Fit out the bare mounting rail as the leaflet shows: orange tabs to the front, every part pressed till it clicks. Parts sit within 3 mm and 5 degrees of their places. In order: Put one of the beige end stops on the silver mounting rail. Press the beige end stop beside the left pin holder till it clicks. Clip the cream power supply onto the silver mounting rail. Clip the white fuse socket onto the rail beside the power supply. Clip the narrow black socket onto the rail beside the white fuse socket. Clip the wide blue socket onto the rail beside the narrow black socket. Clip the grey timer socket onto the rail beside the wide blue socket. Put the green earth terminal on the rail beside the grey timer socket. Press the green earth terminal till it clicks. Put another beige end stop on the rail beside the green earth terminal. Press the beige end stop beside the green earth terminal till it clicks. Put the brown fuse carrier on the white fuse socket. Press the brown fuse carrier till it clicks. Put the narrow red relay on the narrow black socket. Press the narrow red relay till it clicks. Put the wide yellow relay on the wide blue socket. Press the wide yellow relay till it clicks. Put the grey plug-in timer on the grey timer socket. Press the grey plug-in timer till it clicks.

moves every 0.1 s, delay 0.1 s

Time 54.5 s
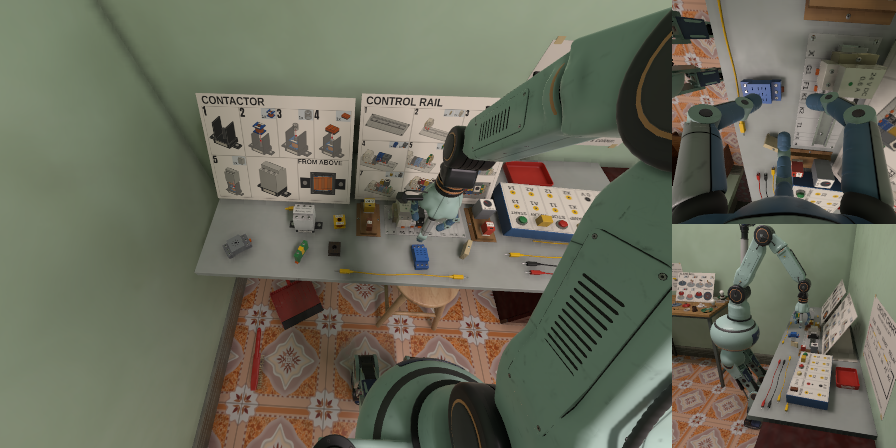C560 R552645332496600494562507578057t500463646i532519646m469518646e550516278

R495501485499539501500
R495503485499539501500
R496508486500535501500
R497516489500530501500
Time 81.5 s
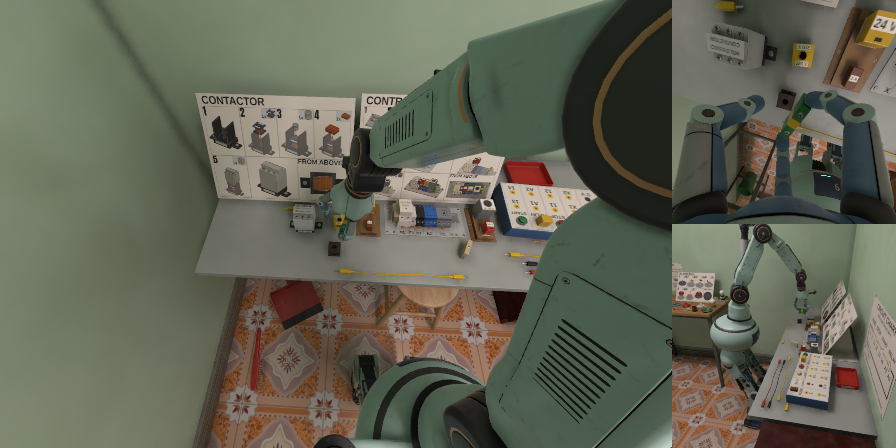C560 R503637335477597508591524467056t500467646i533516647m467517646e540514273

R562501515500494500500
R562501516500494500500
R560500516500494499500
R560500515500493499500
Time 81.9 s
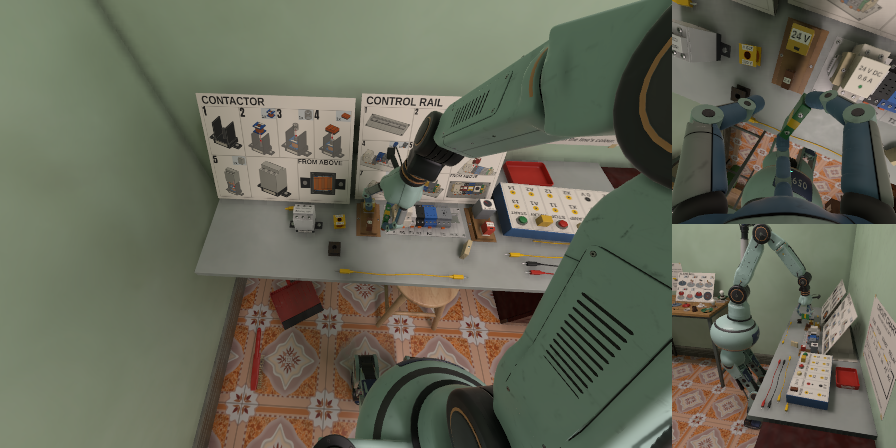C560 R527637341475597506593526475056t500467646i533516647m467517646e546515276

R561501515500493500500
R562501516500494500500
R560502516500494499500
R558505515500494499500
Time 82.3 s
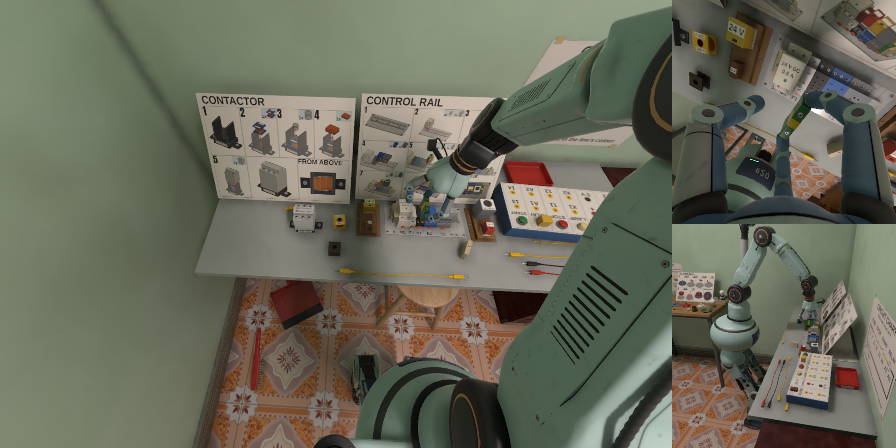C560 R557637348474597503595526485056t500467646i533516647m467517646e558520284

R550514513500495500500
R541524510500496500500
R526531507500497499500
R513533504
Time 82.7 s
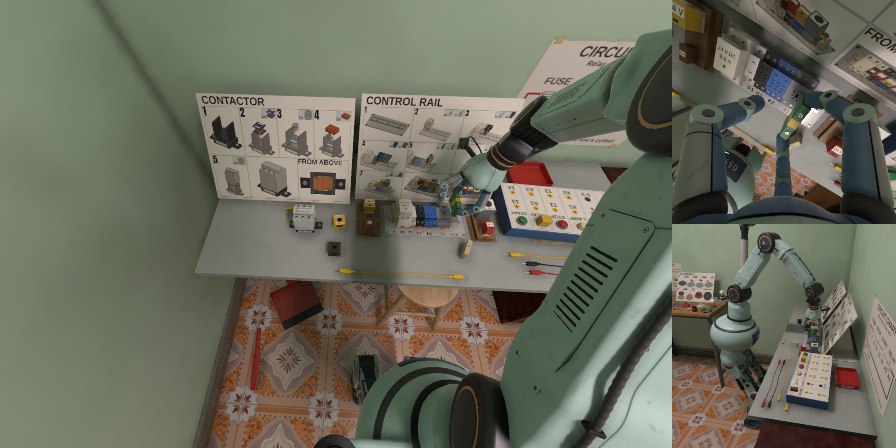C560 R577644353473596501596527492056t500467646i533516647m467517646e568529293

R504525501
R501514500
R500505500
hold
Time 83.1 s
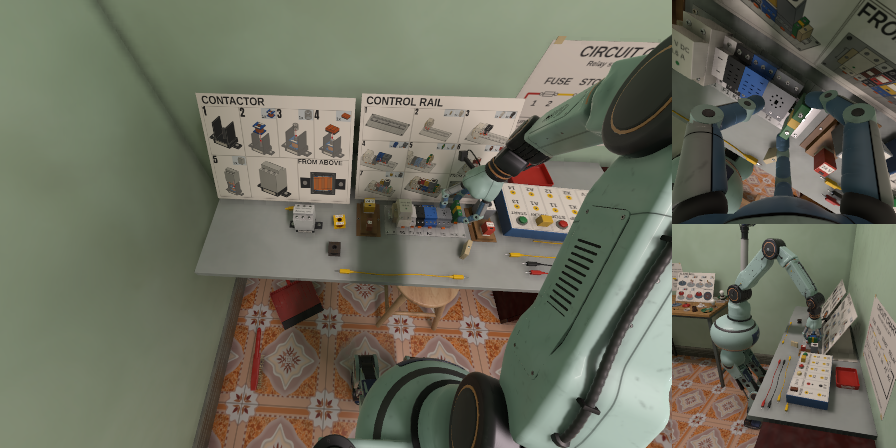C560 R579653354474597501596526493056t500467646i533516647m467517646e570532296

hold
R498501500501500499500
R497503500501501498500
R497504500500501498500
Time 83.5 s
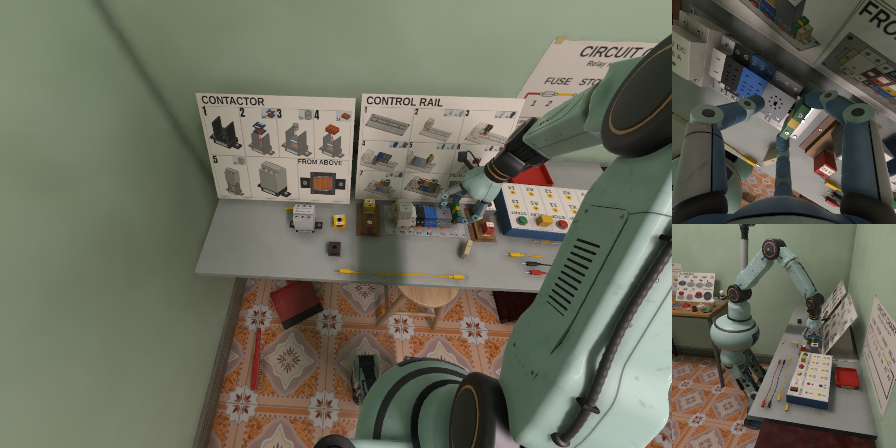C560 R579654354475597502597525493056t500467646i533516647m467517646e570532296

R498504501
R498503501500500499500
R498503500
R498503498
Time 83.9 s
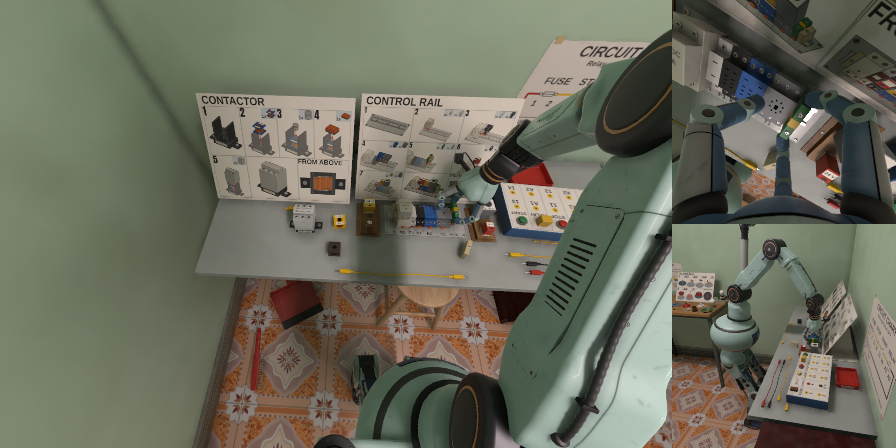C560 R578655354477597502597523492056t500467646i533516647m467517646e569532296

R499502498
R499502499
R499502500
hold
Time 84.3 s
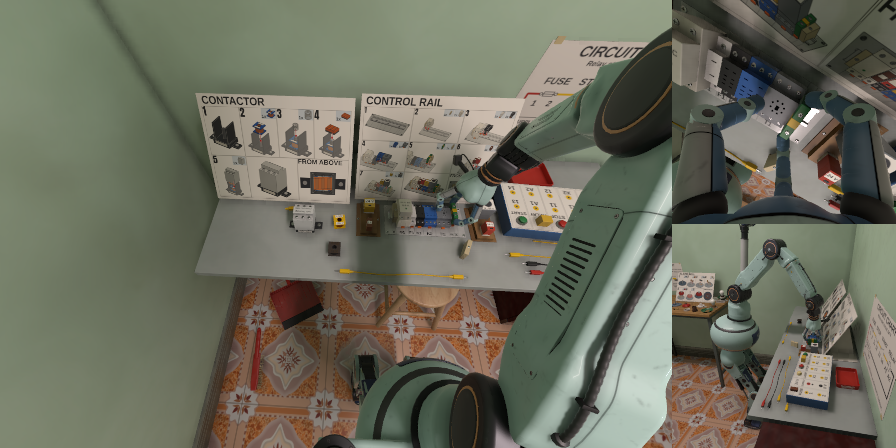C560 R577656354477597502597523492056t500467646i533517647m467518646e569533297

hold
R500501500
Rt500498500i497500499m503499499
Rt500493501i501503500m499502500
R499498500t500490501i505505500m496504500
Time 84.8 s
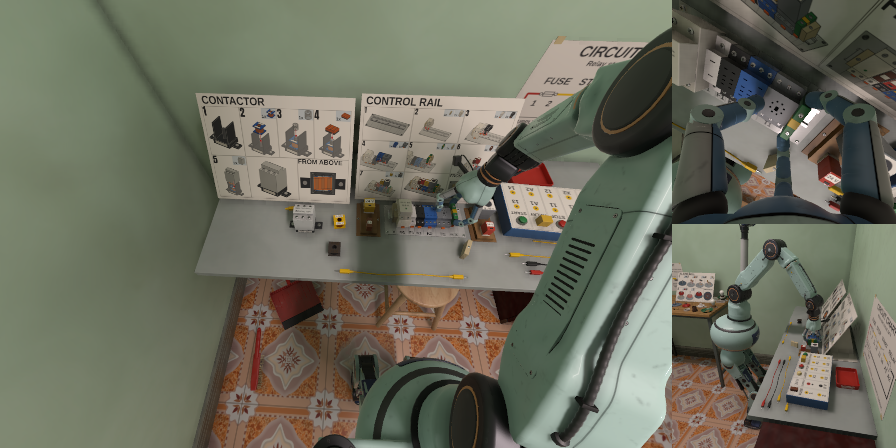C560 R577657354477597502597523492057t500466646i533517647m466518646e569533297

R500492500500500497500i505505500m496504500
R500487500500499494500t500507500i500501500m500501500
R500488499500498490500t500512500i499500500m500500501
R501494498499498487500t500513500i499500500m500500501
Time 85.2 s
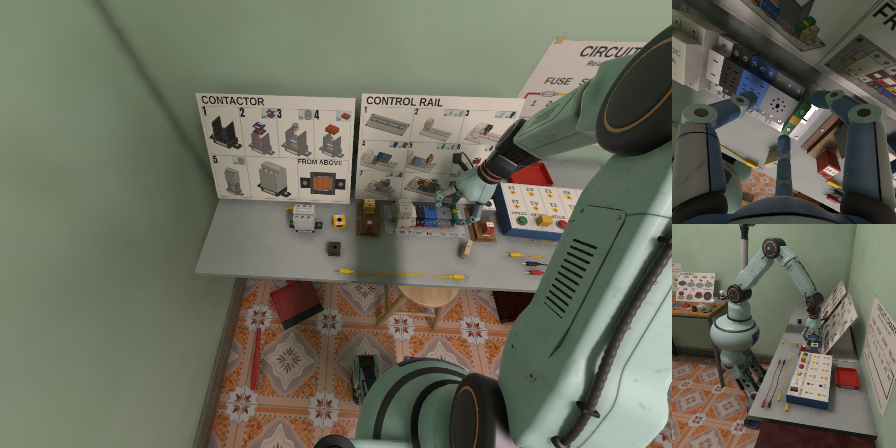C560 R577654354482598502598519493068t500459647i537521647m463521646e567530295

R501498499499499488500t500503500i498499500m502499500
R501500499500499490500t500502499i493495499m508495499
R501501499500499494500t500505500i496497500m505497500
Ri490494500m511494500
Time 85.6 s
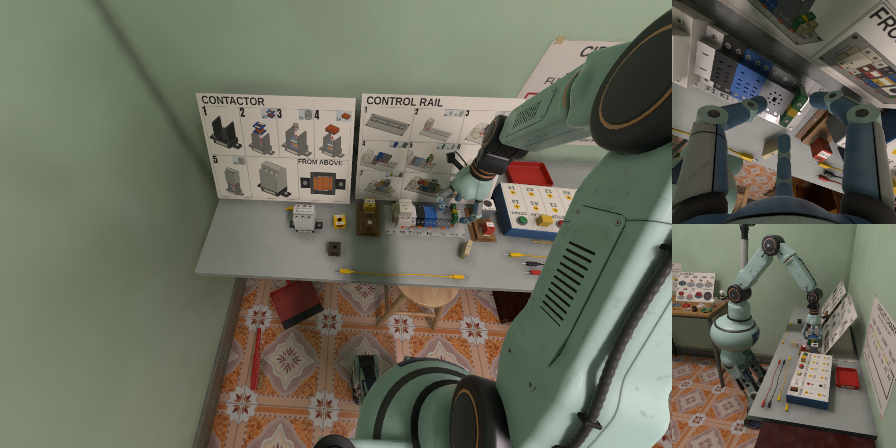C560 R578652353499600501600501495054t500470646i533519646m467519647e562528293

Ri490495500m510494500
Rt500503499i495497499m506497499
R500502500t500502500i497498500m504498500
R500504500i496498500m504498500
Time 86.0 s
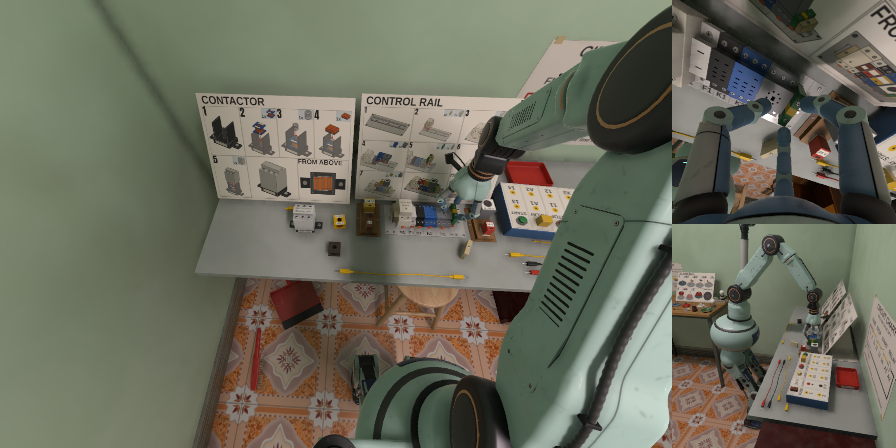C560 R578652353500600501600500495037t500476646i524514646m477514646e562528294

R500505500i497498500
R499506500i496498500
R499509500t500503499i497499499m504498499
R499511500t500505498i496498499m505497498
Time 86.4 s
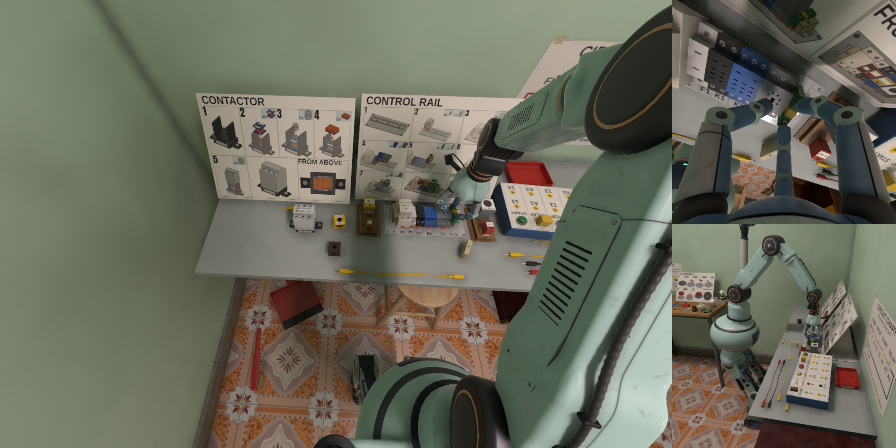C560 R578653354500600502600500495032t500477647i522512646m479512646e562528295

R499511500
R499511501t500502499
hold
R498510500
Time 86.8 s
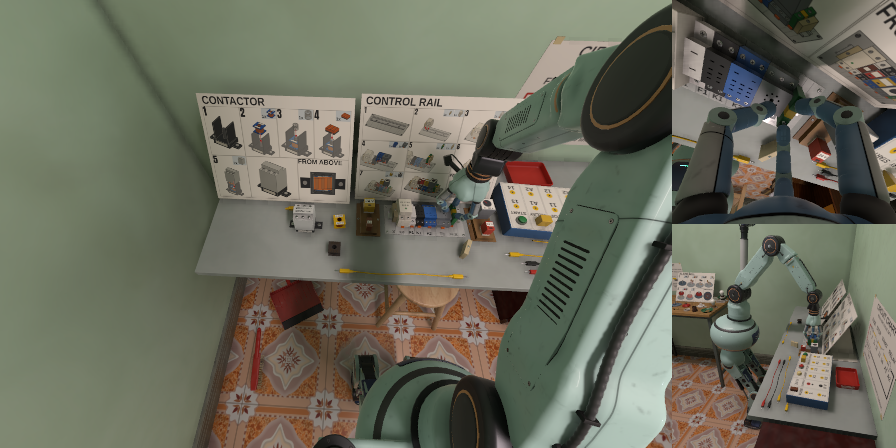C560 R579654354501600502600499495027t500481645i521511644m480511644e562529295

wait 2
R499503500500500501500i498500501m503499501
R500497499t500497501i500500501m500501502
R501494497500501501500t500494502i502501502m497502502
R501491494500503503500t500493501i503502501m495503501
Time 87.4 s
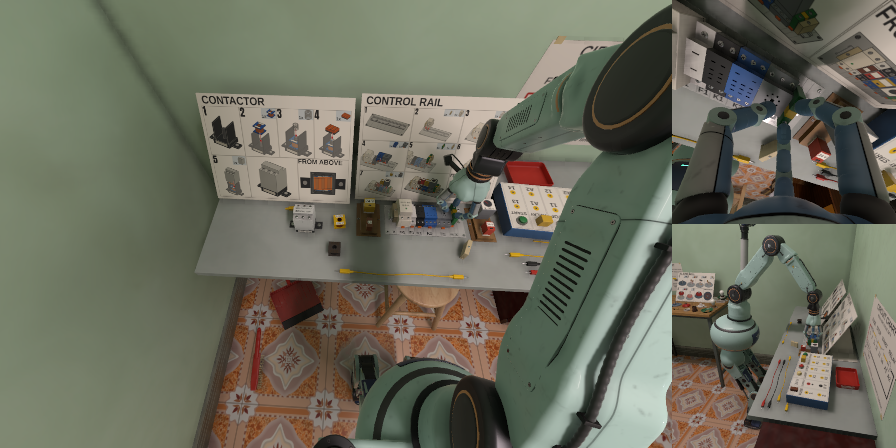C560 R579653353501600502600499495027t500480645i520511645m482511645e562528293

R503488484501509507500t500495501m496502501
R505487473502514512500t500494500i505503500m494503500
R507491463503518515500t500484500i514508500m485509500
R508497458503521517500i514508500
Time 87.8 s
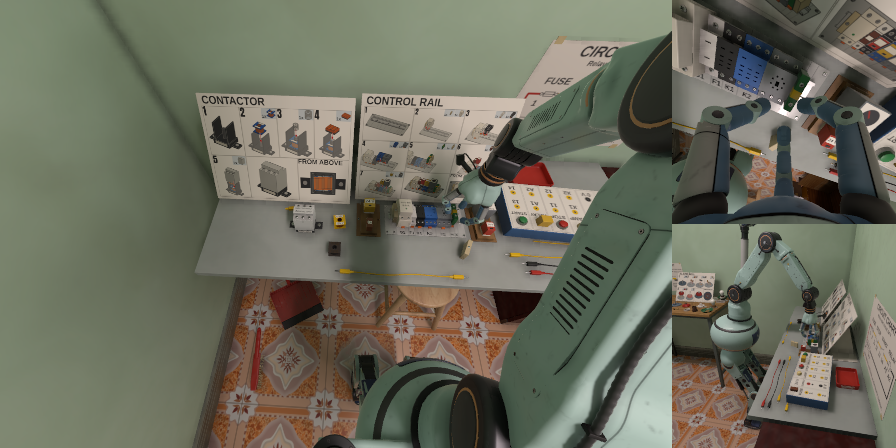C560 R580648345489599505597512480039t500472647i524514646m476514646e565522285

R507504460504521517500
R506508467505517514500
R504508480503510508500
R501507490501505504500t500499500
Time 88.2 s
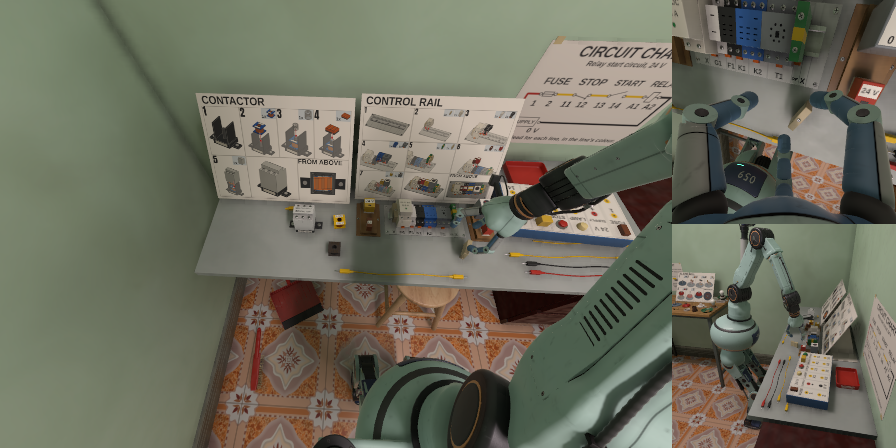C560 R582650329470594517583534457068t500458646i536521646m464521646e571520279

hold
hold
hold
hold
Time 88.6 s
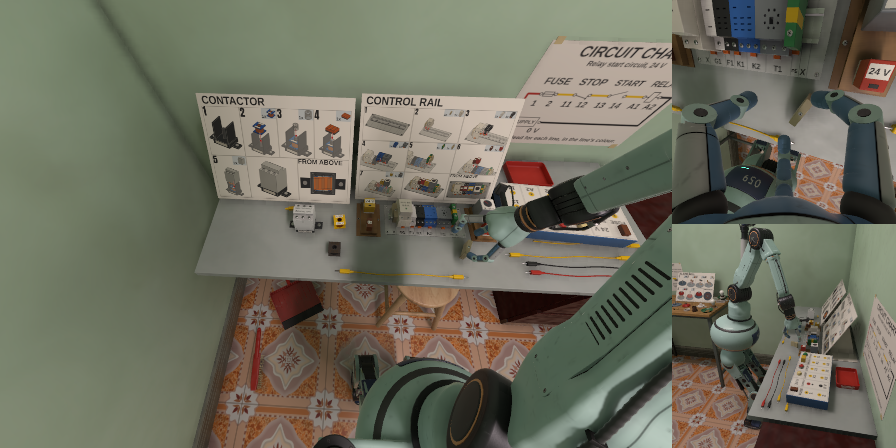C560 R582651328469593518582536455069t500458646i537521646m463521646e572520279

R501504499
R502508499
R502511499
R502513500
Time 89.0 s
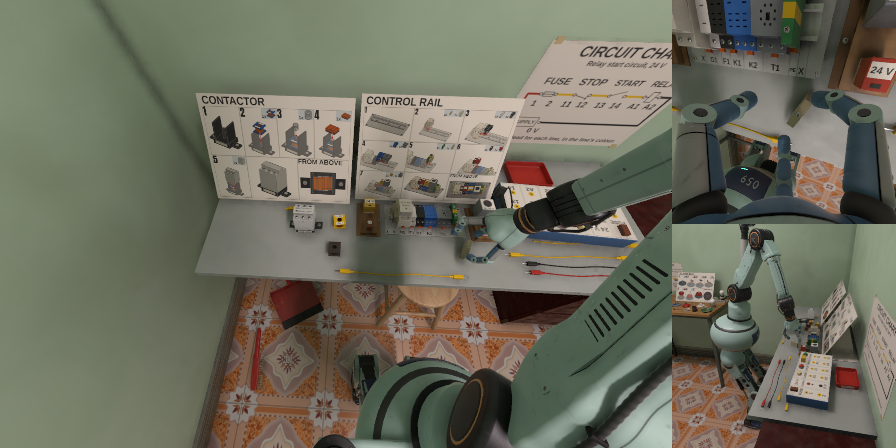C560 R583654328469593518582536455069t500458646i537521646m463521646e574522281

R501512500
R500510500t500506500i495497500m505497500
R500507500t500501500i498499500m501499500
R500504499t500504499i495497499m505497499
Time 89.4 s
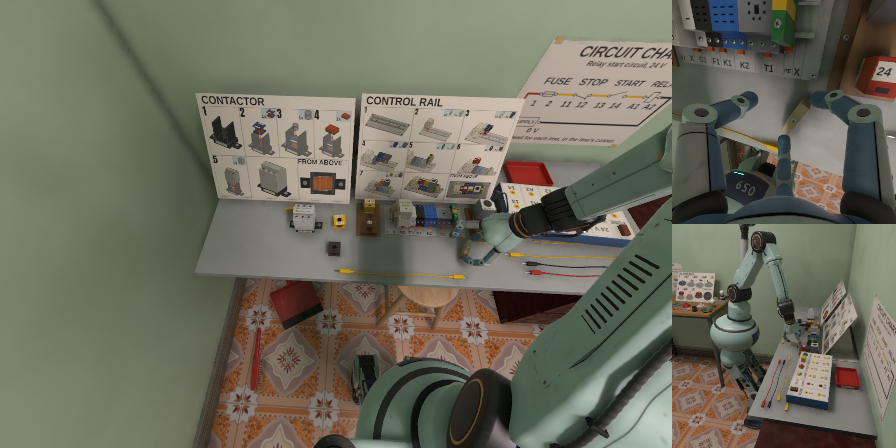C560 R583659328469593518582536455063t500461647i534520646m466520646e576524284

Rt500505500i496498500m504498500
Rt500505500
Ri497498501m503498501
Rt500504500i496498500m504498500
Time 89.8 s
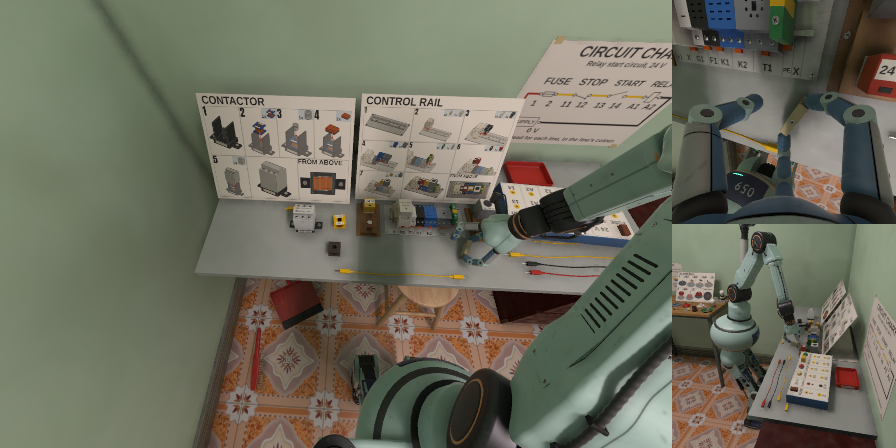C560 R583659328469593518582536455055t500465646i531518647m469518646e576524284

Rt500501500i499499500m501499500
Rt500503499i495498498m505498498
hold
Rt500503500i494497499m506497499
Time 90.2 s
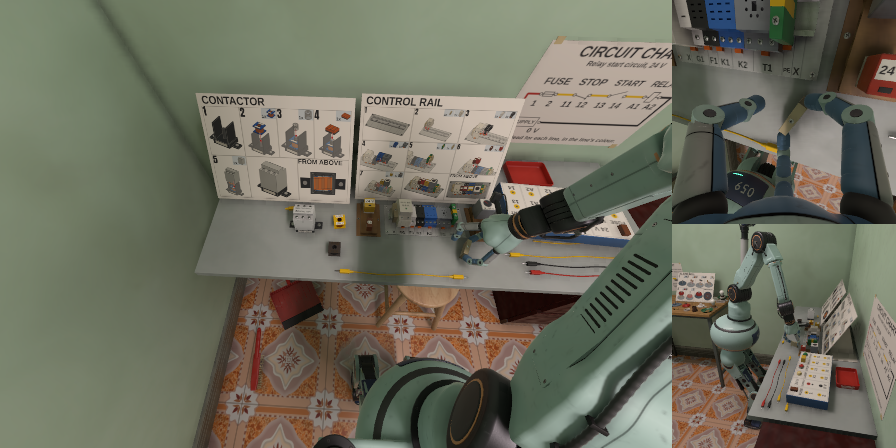C560 R583659328469593518582536455051t500468646i530516646m470517646e576524284

Rt500502500
hold
hold
R500497500
R500491501
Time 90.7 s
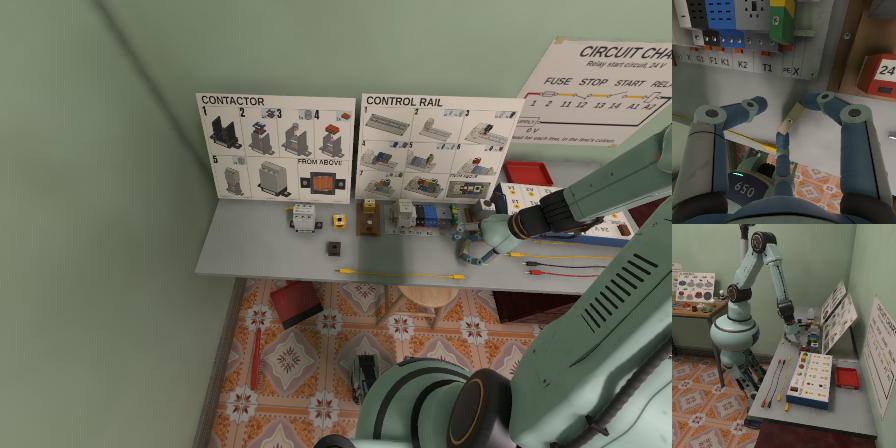C560 R583659328469593518582536455049t500470646i530515647m470515647e576524284

R500480502500499500500
R500470506500497500500
R500467516500492500500
R500471527500486500500
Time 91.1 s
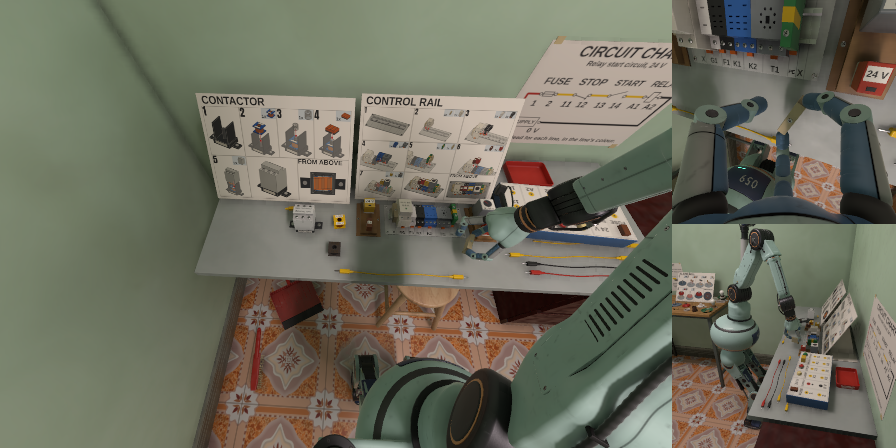C560 R583651329468593517583536457049t500470646i530515647m470515647e572520279

R501482538500482500500
R502494543500480501500
R501504541500481501500
R501513533501484500500
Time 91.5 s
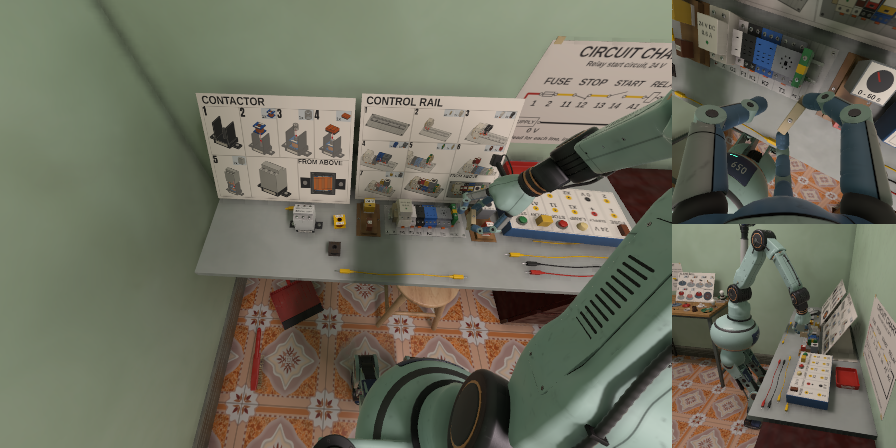C560 R583642345465593507591536482049t500470646i530515647m470515647e573526288

R501522520501490500500
R500527510501495501500
R500523504
R500513501
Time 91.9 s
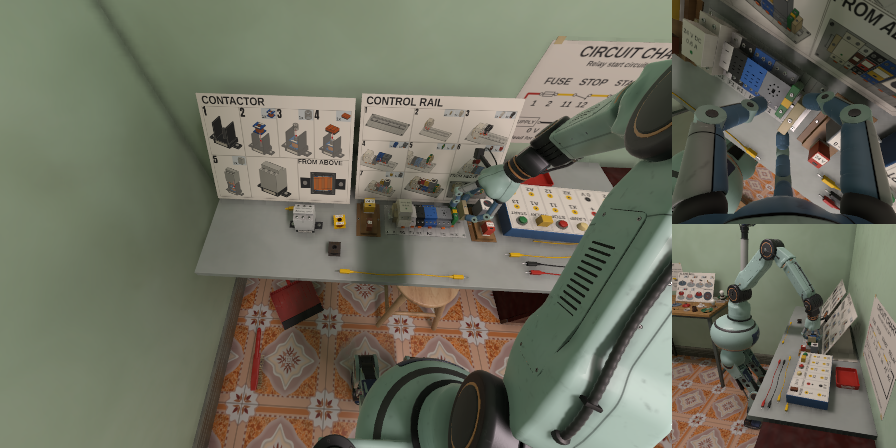C560 R583651353464593503593537494049t500470646i530515647m470515647e575533295

hold
R501501499
R501500500
hold
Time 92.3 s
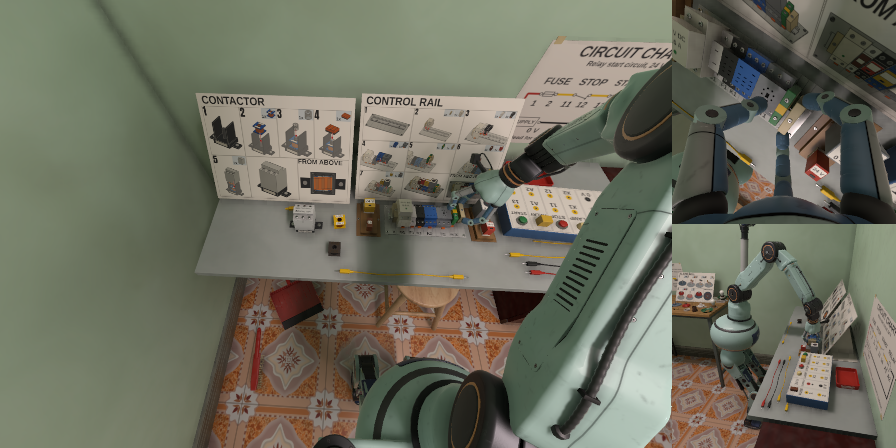C560 R584654353463593504593537494049t500470646i530515647m470515647e576535296

hold
R499502501500499499500
R498503501
R498504501499499500500
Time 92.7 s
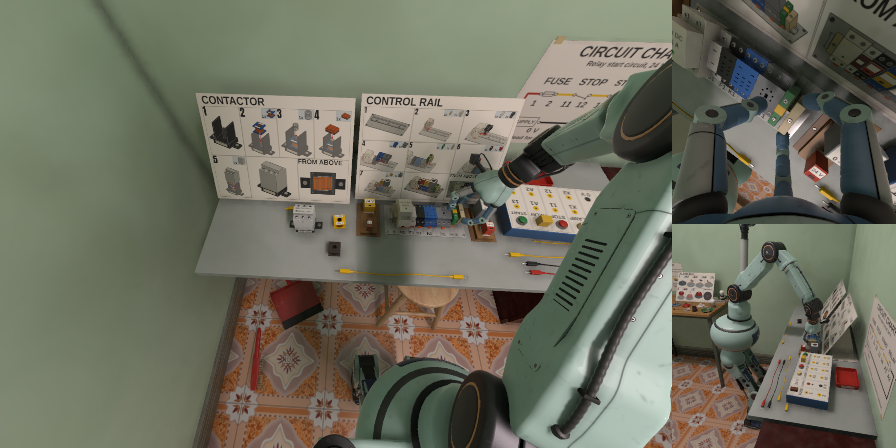C560 R583655353464593503593536495049t500470646i530515647m470515647e576536297

R498504501
R498504501
R497503500
R498503498
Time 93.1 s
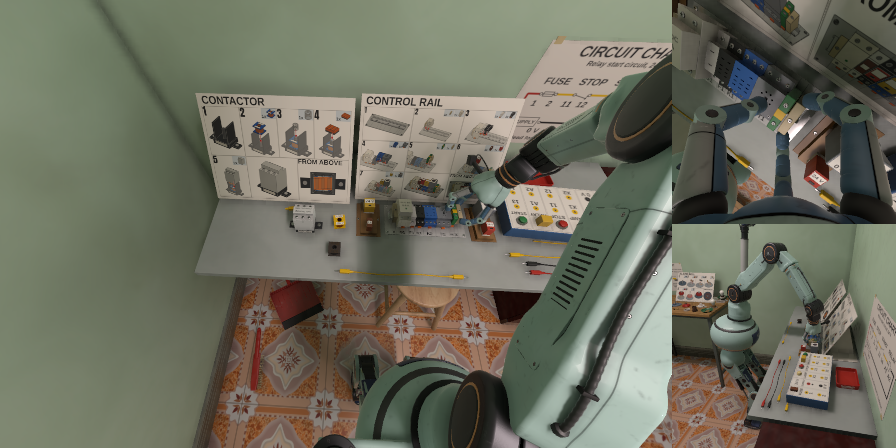C560 R583656354464593502593536495049t500470646i530515647m470515647e576537298

R499502498
R499502499
R499502500
hold
